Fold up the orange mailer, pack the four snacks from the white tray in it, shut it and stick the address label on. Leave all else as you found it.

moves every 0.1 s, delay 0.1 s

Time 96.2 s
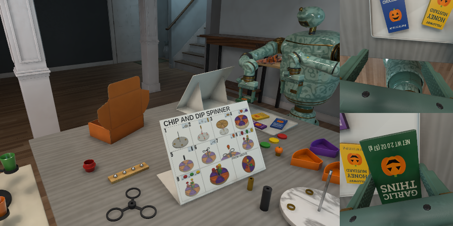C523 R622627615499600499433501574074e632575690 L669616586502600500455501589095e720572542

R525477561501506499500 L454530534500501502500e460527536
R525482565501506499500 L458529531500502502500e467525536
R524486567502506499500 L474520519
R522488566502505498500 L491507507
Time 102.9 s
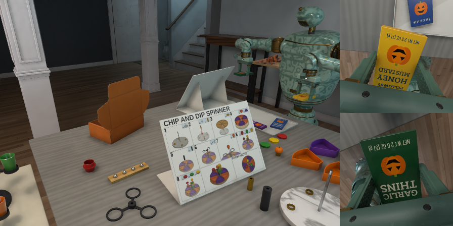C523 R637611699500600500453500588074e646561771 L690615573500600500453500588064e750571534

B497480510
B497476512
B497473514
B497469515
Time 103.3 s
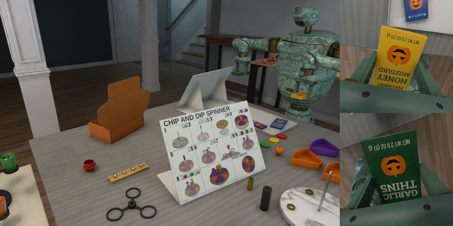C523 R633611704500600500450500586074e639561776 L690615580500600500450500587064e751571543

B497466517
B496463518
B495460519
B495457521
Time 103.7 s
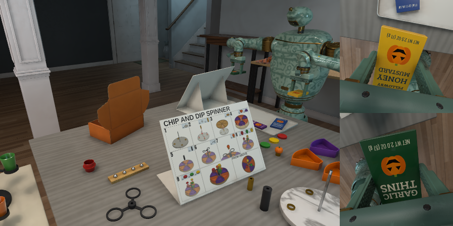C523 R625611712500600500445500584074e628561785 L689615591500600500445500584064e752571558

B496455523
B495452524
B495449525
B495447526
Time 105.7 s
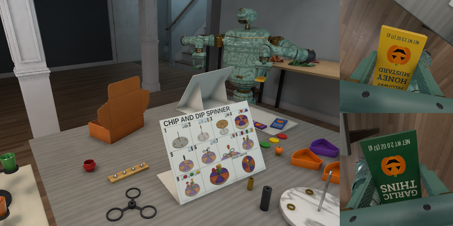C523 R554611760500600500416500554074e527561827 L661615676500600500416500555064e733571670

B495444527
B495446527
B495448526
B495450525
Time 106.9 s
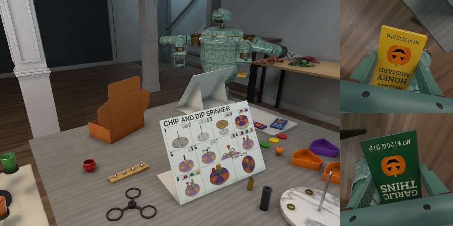C523 R516611771500600500407501537074e477561832 L637615709500600500407500538064e708571717

B497478511
B498481509
B498485508
B499489506
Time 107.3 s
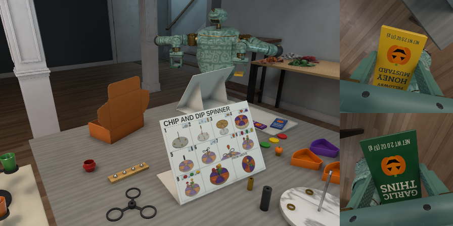C523 R511611772500600500406501535074e470561832 L633615713500600500406500535064e704571724

B499492504
hold
B500498501
B502498501
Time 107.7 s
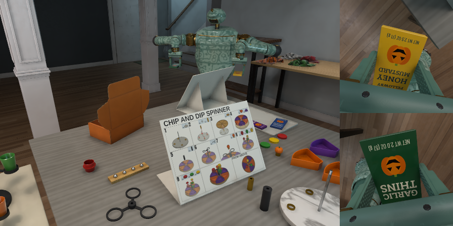C523 R509611773500600500406500534074e468561832 L632615715500600500406500534064e703571726

B503496502
B504494503
B506491504
B508489505
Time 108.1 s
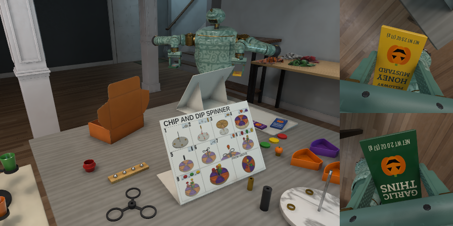C523 R507610771500600500406500533074e465561830 L630615714500600500406500533064e701571726

B509487506
B510484507
B512482508
B513480509
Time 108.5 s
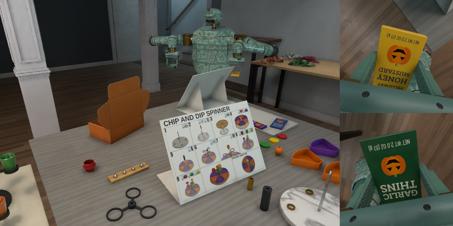C523 R500611767500600500405500531074e457561825 L625615713500600500405500531064e695571726

B515478510
B516477511
B517475512
B518473513
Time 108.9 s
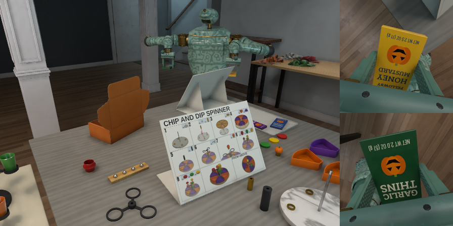C523 R491611760500600500404500528074e446561817 L618615710500600500404500528064e687571726

B520470514
B521468515
B522467515
B523466516
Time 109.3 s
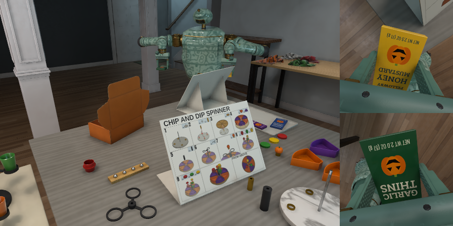C523 R479611752500600500403500524074e431561806 L607615707500600500403500524064e676571725

B524465517
B525463517
B526461518
B527460519
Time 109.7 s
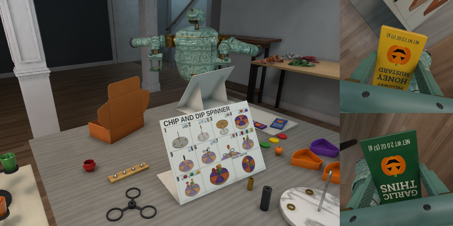C523 R465611740500600500402500519074e415561793 L596615702500600500402500519064e664571724

B528459519
B529458520
B529457520
B530456520
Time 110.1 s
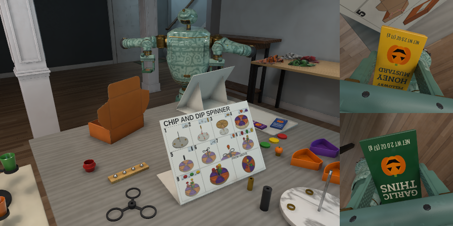C523 R450611726500600500401500513074e396561776 L582615696500600500401500514064e649571722

B530455521
B531454522
B532454522
B532453522
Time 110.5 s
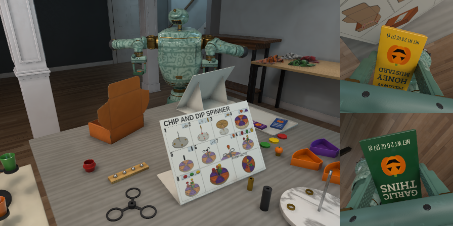C523 R434611711500600500400500507074e378561756 L568614688500600500400500507064e633571718

B532453522
B532453522
B533452522
B533452522
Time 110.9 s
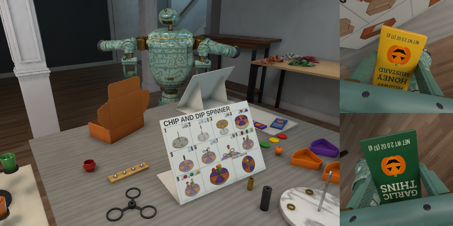C523 R419611693500600500400500501074e360561735 L554615680500600500400500501064e617571714

B532452523
B532452523
B533453522
B532453522
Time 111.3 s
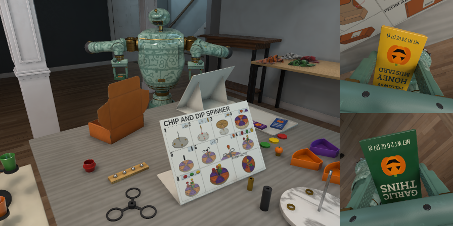C523 R404611674500600500400500494074e343561712 L541614670500600500400500494064e601571708

B532453522
B531454522
B531454522
B531455521
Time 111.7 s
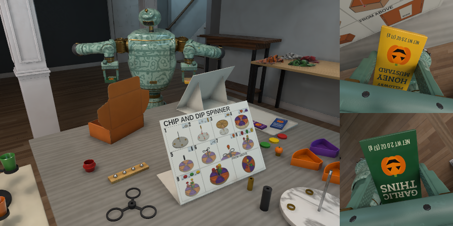C523 R392611655500600500401500487074e328561689 L528615660500600500401500488064e586571702

B531455520
B530457520
B528458520
B528459520
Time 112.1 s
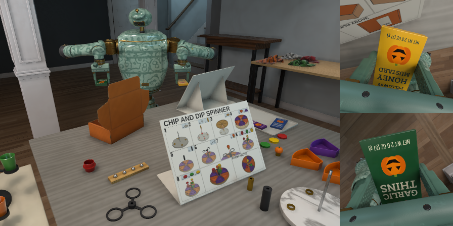C523 R381611637500600500402501482074e315561667 L517615649500600500402500482064e572571695

B528459519
B526461518
B525462518
B525464517
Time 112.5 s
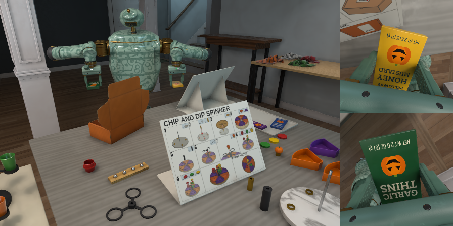C523 R373611619500600500403501476074e305561646 L507615639500600500403500476064e560571688

B524465516
B522466515
B521468515
B520471514
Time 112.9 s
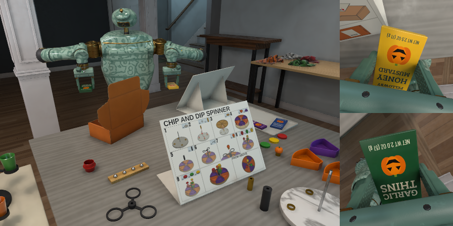C523 R366611604501600500404501472074e297561628 L500615630500600500404500472064e550571681

B519472513
B518473512
B516476512
B515478511
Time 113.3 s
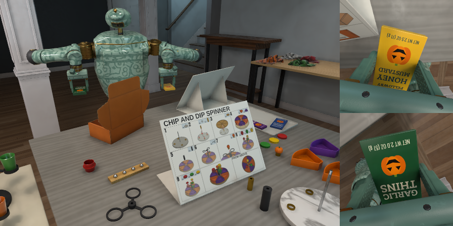C523 R361611592501600500405501468074e292561613 L494615623500600500405500468064e543571676

B514479510
B512481508
B511484507
B510486507
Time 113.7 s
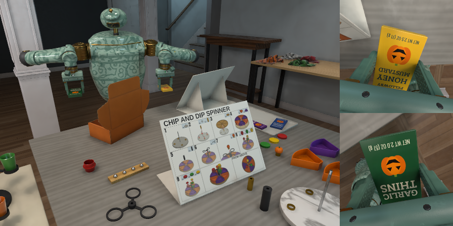C523 R358611583501600500406501466074e288561602 L490615618500600500406500466064e537571672

B508488506
B506490505
B505492503
B504494502
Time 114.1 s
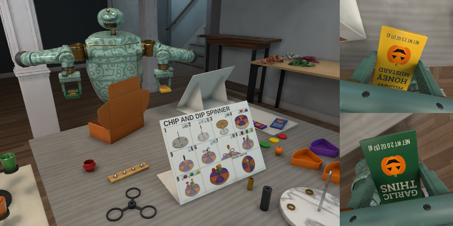C523 R357611579500600500407501464074e287561597 L488615615500600500406500465064e534571670

hold
hold
hold
hold
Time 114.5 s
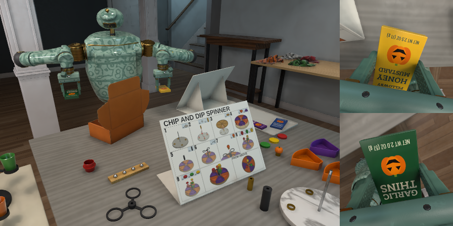C523 R357611578500600500407500464074e286561596 L488615614500600500407500464064e534571669

hold
R521498487500494500500
R542496474500489500500
R553497467500487500500
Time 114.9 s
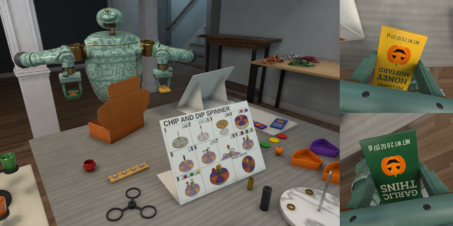C523 R365610573500600501410500457074e294562587 L488614615500600500407500464064e534571669

R553498467499487500500
R551501468499486499500
R551506468499486499500
R551513468499486499500
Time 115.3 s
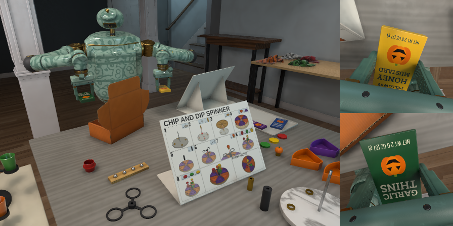C523 R386611559500600501420501440074e316565574 L488614614500600500407500464064e534571669

R550517468498486499500
R548521469498486499500
R547524470498486499500
R547527471499486499500
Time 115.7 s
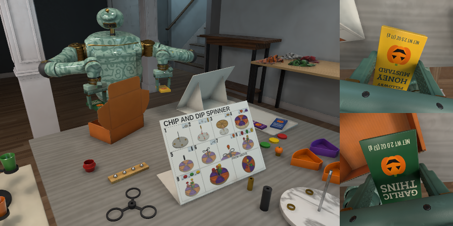C523 R407620545500600501434501425074e339572569 L488615614500600500407500464064e534571669

R544525473499487499500
R528516483498492499500
hold
hold
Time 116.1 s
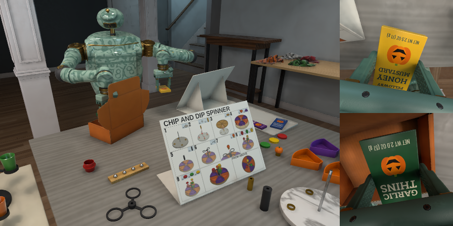C523 R419627538500600500443500418074e354577570 L488615614500600500407500464064e534571669

R499499500
hold
R500503500
R500520501
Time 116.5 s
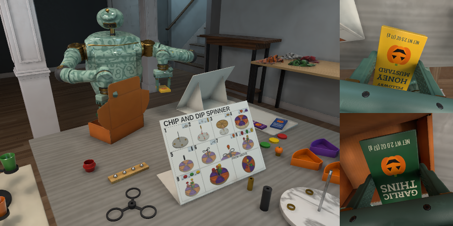C523 R419628538500600500443500418074e354577570 L488615614500600500407500464064e534571669

R501539502
R502547501
R502544500
R501534500
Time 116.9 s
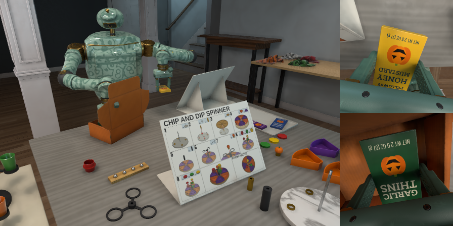C523 R419645538500600501443500418074e356586573 L488615614500600500407500464064e534571669

R500525500
R499516500
R500509501
hold
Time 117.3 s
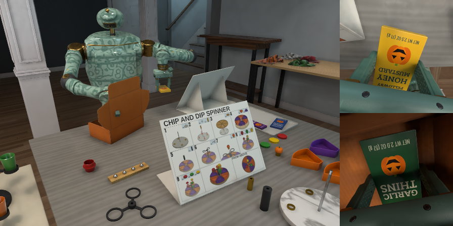C523 R419653538500600500443500418074e357590575 L488615614500600500407500464064e534571669

R500500500500501500513
hold
R500499500500500500500
hold
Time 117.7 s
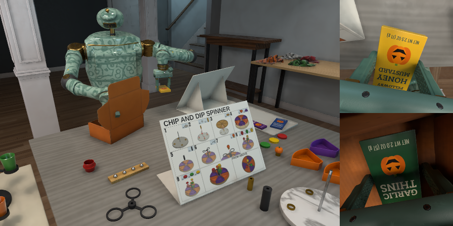C523 R419654538500600500443500418087e358590575 L488615614500600500407500464064e534571669

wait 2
R499471501 L477504490500495500500
R499443501 L454509479500489500500
R496431501500501500500 L442511472500486499500
R490434504501503500500 L444510470500486500500e469507444
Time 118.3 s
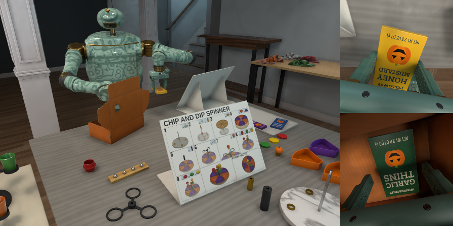C523 R419639538500600500443500418087e354581572 L476617609500600500411500455064e527572653

R475442511501509500500 L448510466499486501500e464508448
R458452518501515501500 L451510461499486501500e460507452
R448459522501518501500 L455509455499486500500e458505456
R445462523501519501500 L461509451499486500500e455505461
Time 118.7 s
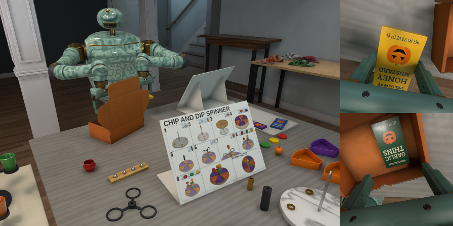C523 R407616543501600499431500428087e336569569 L454622594500600501422501438064e511574632

R445465525502519501500 L466508447499486500500e454505466
R444467527502518501500 L469507445498487501500
R443472531502516501500 L470507443498487500500
R442476534501514501500 L472507447498487500500
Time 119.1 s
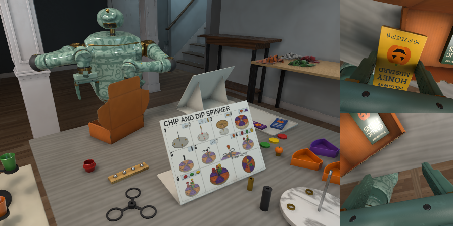C523 R384602553501600499415500448087e313558575 L440626571500600501435501424064e489575619

R442483537501511501500 L482504467498492500500
R442488539502509501500
R443494539502509501500 L500499499
R441499536501509501500
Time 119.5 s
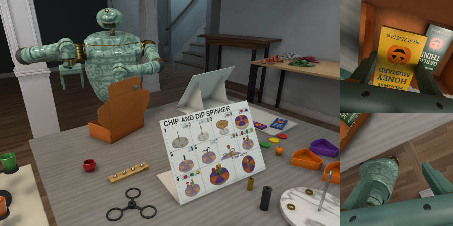C523 R361595569501600499408500462087e289554592 L434628560500600500443500418064e480575615

R438506524501509500500
R436512513501511500500
R435518513501512501500
R435523520501513501500
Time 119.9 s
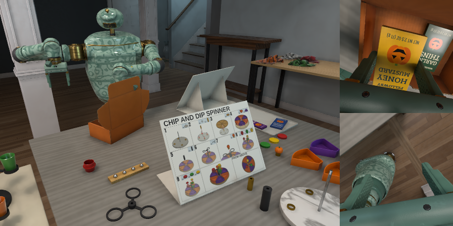C523 R335598578501600499403501476087e272558620 L434628560500600500443500418064e480575615

R437525525501514501500
R439526528500514501500
R442526526500514501500e499514568
R446524522500513501500e504519557
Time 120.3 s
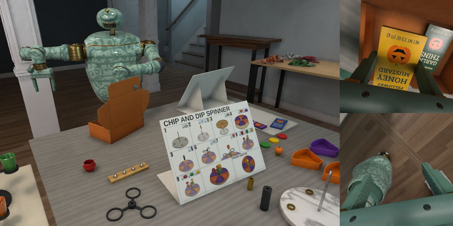C523 R309609588501600500400501495087e268562651 L434628560500600500443500418064e480575615

R466516514500508500500e505512533
R486506506
R498500501500501501500
hold
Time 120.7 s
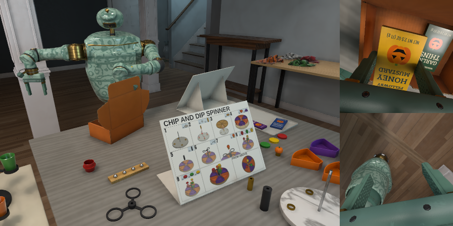C523 R297615593501600500400501505087e269565660 L434628560500600500443500418064e480575615

hold
R499500501
hold
L501510499
